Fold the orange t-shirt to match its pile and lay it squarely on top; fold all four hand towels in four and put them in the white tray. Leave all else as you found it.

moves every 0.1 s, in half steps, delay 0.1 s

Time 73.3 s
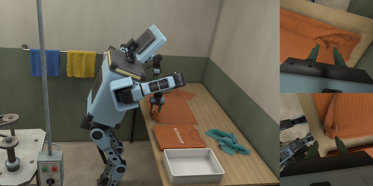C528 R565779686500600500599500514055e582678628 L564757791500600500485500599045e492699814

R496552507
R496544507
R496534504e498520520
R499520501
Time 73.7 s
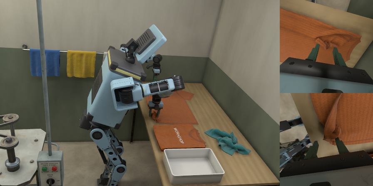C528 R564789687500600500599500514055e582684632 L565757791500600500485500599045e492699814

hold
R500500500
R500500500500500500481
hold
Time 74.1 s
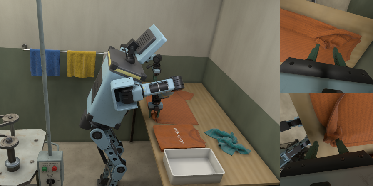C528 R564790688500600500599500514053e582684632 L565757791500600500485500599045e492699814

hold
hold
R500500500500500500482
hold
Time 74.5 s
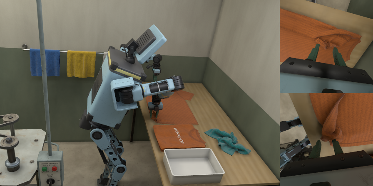C528 R564790688500600500599500514022e582684632 L564757791500600500485500599045e492699814

hold
hold
R500500500500500500482
hold
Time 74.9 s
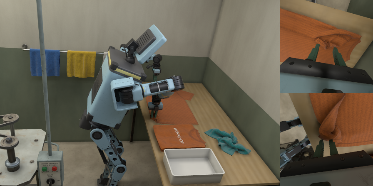C528 R564790688500600500599500514004e582685632 L564757791500600500485500599045e492699814

hold
hold
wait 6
R494498494500500503500
R486496489500500506500
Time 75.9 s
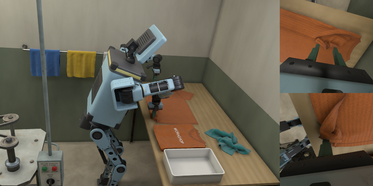C528 R563790687500600500599500514000e583684632 L564757792500600500485500599045e492699814

R479494485499500507500
R474494486497500509500
R470494491499500510500
R466496495499500513500
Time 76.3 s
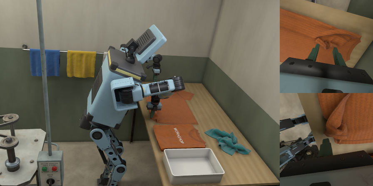C528 R558788684493600499599507514000e583685630 L564757791500600500485500599045e492699814

R463496503497500514500
R462496513497500514500
R475498526499500513500
R492500531499500513500
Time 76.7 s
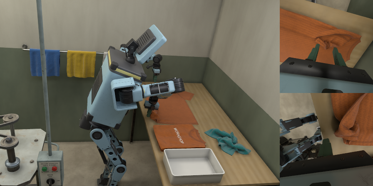C528 R551788687483599498598517514000e583688631 L564757791500600500485500599045e492699814

R509500531497500511500
R520500528497500511500
R530500518499500510500
R533502509500500508500
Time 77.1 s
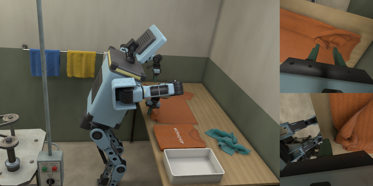C528 R555788693475597496596526514000e584694631 L564757792500600500485500599045e492699814

R537504505499500507500
R540506505499500507500
R541504506499500507500
R541504506499500507500
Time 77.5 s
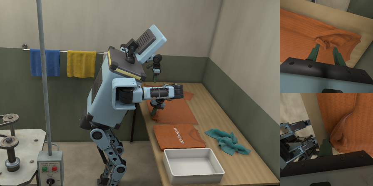C528 R563789694469595495594531514000e584699629 L565757791500600500485500599045e492699814

R541506504500500506500
R538508501499500504500
R537510499500500503500
R537512497500500503500
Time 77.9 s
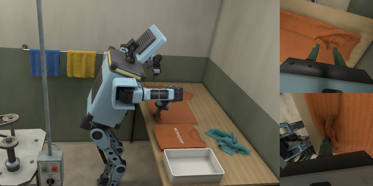C528 R571790694465594495593535514000e585703629 L565757791500600500485500599045e492699814

R539512494500500503500
R539510491
R538510489499500501500
R537508491499500501500
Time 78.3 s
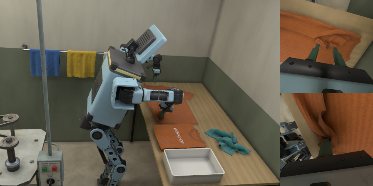C528 R580792692463593495592537513000e584707628 L565757791500600500485500599045e492699814

R537508491
R535506489
R532506490
R528504488e500500500
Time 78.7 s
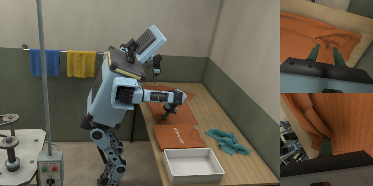C528 R587794690463593495592538514000e584709627 L564757791500600500485500599045e492699814

R522504491e499498501
R517502494
R508502497
hold
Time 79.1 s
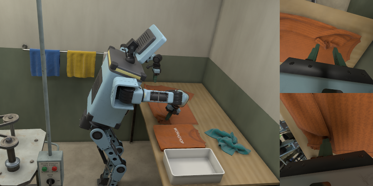C528 R591794688463593495592537514000e584709628 L565757791500600500485500599045e492699814

hold
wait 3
R500496500500500497510 L509508503
R501492501501500496500 L519520507500500500496
R503486500501500493500 L527532509
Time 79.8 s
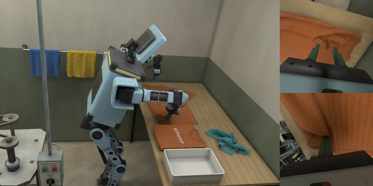C528 R591793688465593495592536514010e584708627 L566759792500600500485500599044e494699814

R504480499501500490506 L531538511500500500493
R506472497503500489500 L536544509
R508466497503500489507 L534550511500500500496
R508462497501500487500 L530552509e534508494
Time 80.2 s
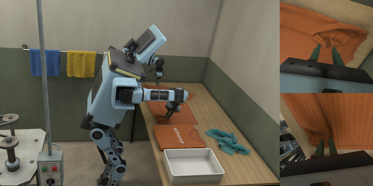C528 R592787688472596496595528514023e586701624 L574769794499600499485501599033e501702813

R508458497501500487507 L526552508501498499497e528506494
R510454496501500487500 L517550505
R510450496503500486505 L509552503
R511446494504500484500 L504552501
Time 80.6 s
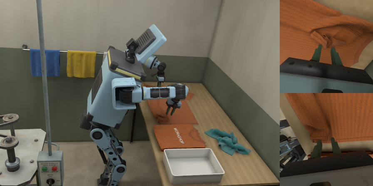C528 R594778687482598497597518514035e586691621 L577780796499600500484500599030e506704812

R514440494504500482505 L503552500
R514438494503500483500 L500550500
R515442493501500484500e491444486 L499544499
R513450493501500487500 L500534500
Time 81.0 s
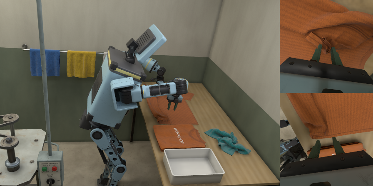C528 R597764685495600500599505515040e585679617 L578791796500600500484500599030e509708811

R508462494501500490500 L500526500
R504478499 L500512500
R501494499499500499503
hold
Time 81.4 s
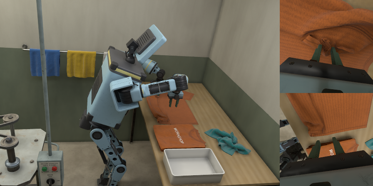C528 R598759685500600500599500515043e584675615 L578794796500600500484500599030e509709811

R500502500500500500500
hold
R500500500
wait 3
L500490500499500499503
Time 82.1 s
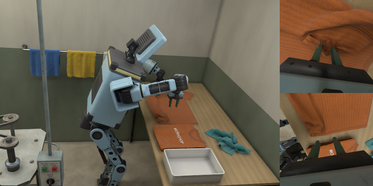C528 R598759685500600500599500514043e584675615 L578794796500600500484500599030e509709811

L499480501499500499506
L497468503
L496460504500502500506
L493458507
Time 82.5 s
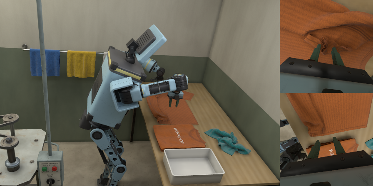C528 R598759685500600500599500514043e584675615 L577788796501600500485501599042e507707812

L487462510500500503505e483480506
L485472513
L481484517500500500504
L475492523
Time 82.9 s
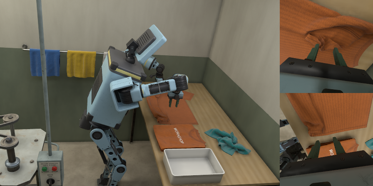C528 R598759685500600500599500514043e584675615 L574782799500600499485500599051e502704813

L468496530500500500504
L462498536
L460498539500500500504
L457498542
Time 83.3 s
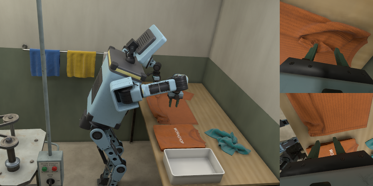C528 R598759685500600500599500514043e584675615 L566781806500600500485500599059e494703814

L457498542500500500504
L458498538
L462500533500500500503
L468504525
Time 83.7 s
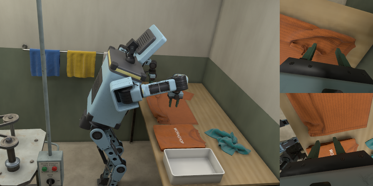C528 R598759685500600500599500514043e584675615 L557780815500600499485501599066e484701815

L475510517
L480528512
L483544509
L482548502
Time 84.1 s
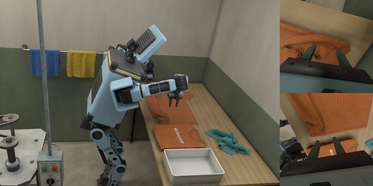C528 R598759685500600500599500514043e584675615 L552786818500600499485501599066e482701814

L479542499
L476532496
L476524496
L479520496
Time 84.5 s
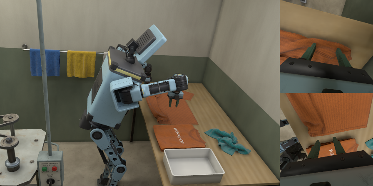C528 R598759685500600500599500514043e584675615 L547793817500600500485500599066e480702814

L482514496
L489508497
hold
hold
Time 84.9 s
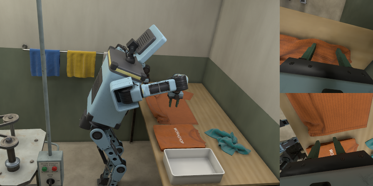C528 R598759685500600500599500514043e584675615 L545795817501600500485500599066e479701814

hold
L497494500499498501497
L497484500
L500472500
L503466500500502500497
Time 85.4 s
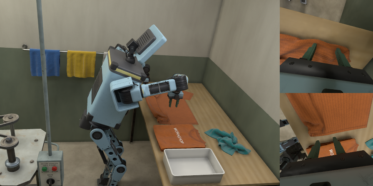C528 R598759685500600500599500515043e584675615 L545792817500600500484500599063e478701814

L504464499
L504466496499500501495
L507474493499498504500
L511482486499500507494
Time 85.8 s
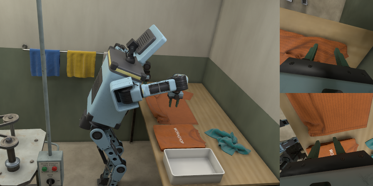C528 R598759685500600500599500515043e584675615 L546785816499600499485501599055e476700814

L518488476499500510500
L525490468499500510494
L530492463499500510500
L532494461500500511495
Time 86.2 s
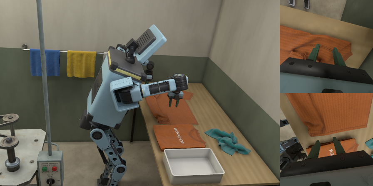C528 R598759685500600500599500514043e584675615 L551782809492600498485501599043e484701815

L529498464500500511500
L526502464499500510495e549504498
L523510464496500510500
L523518467497500509494
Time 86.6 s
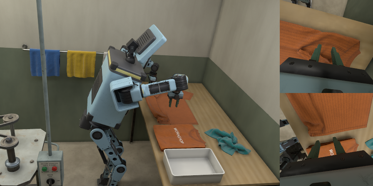C528 R598759685500600500599500514043e584675615 L557783801484599497484501599033e494703814

L521530467499500510500
L522532468499500510495
L521530476499500510500
L524522484500500508500
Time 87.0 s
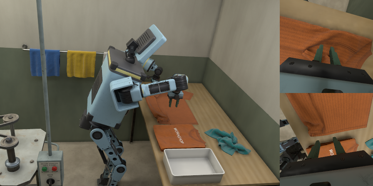C528 R598759685500600500599500514043e584675615 L562789795477597496484500599022e505707812

L528514494499500507500
L534506502499502507500
L540502508500500506500
L540500508499500504500
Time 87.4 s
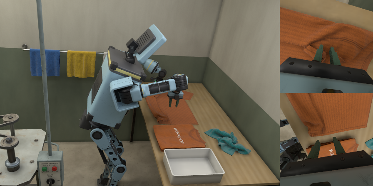C528 R598759685500600500599500515043e584675615 L569791795471596495485500599022e515709809

L526500505
hold
hold
L500500500
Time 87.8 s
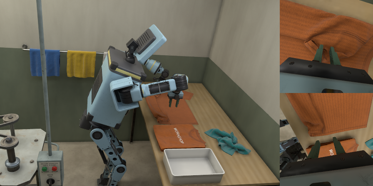C528 R598759685500600500599500515043e584675615 L572791795470595494485501599022e518710807

hold
L503500500
L518502504501500501500
L535504506e538502484
L544504506
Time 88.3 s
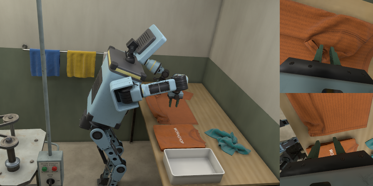C528 R598759685500600500599500514043e584675615 L574791796470595495485501599022e522710805

L544504509
L543504508500500500500
L541506509
L545506511501500499500
